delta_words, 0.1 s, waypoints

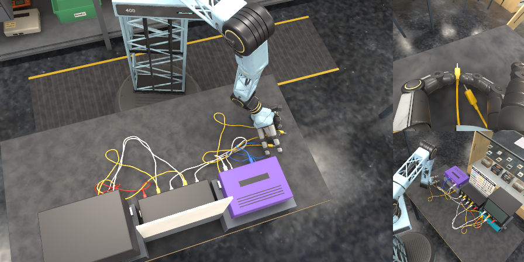R 462 1364 616, 71 63 -32, -29 -15 -95, 6, tips 0 -18 158, 30 118 163, 0 12 159, -30 123 158. Base. Camera 1374, 5 91 41, 100 -6 0

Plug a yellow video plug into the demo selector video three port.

R up 14 tipaway 0 close 6t500522486i500490507m500468476r500491507 B500500500
